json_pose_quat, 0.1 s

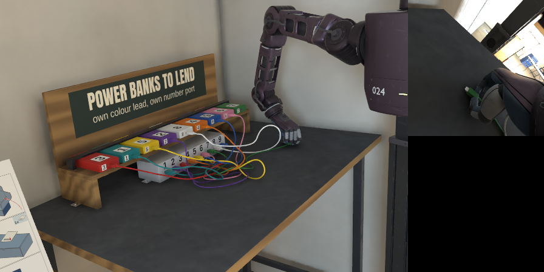R -5 -477 837, 0 0 -100, -22 98 0, 2, tips 14 28 89, 15 48 91, 5 37 60, -8 34 54, -18 33 48. Base. Camera 960 604 1322, -48 -83 -29, -85 52 -9
{"arm": {"position": [-0.005, -0.477, 0.837], "rotation": [0.000, -0.110, 0.994, 0.001], "gripper": 0.002, "thumb": [0.014, 0.028, 0.089], "index": [0.015, 0.048, 0.091], "middle": [0.005, 0.037, 0.060], "ring": [-0.008, 0.034, 0.054], "little": [-0.018, 0.033, 0.048]}, "base": [0.000, 0.000, 0.000]}

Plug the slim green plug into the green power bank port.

{"arm": {"position": [-0.007, -0.477, 0.841], "gripper": 0.000, "thumb": [0.015, 0.035, 0.086], "index": [0.017, 0.040, 0.086], "middle": [0.005, 0.037, 0.057], "ring": [-0.008, 0.034, 0.052], "little": [-0.017, 0.034, 0.047]}}
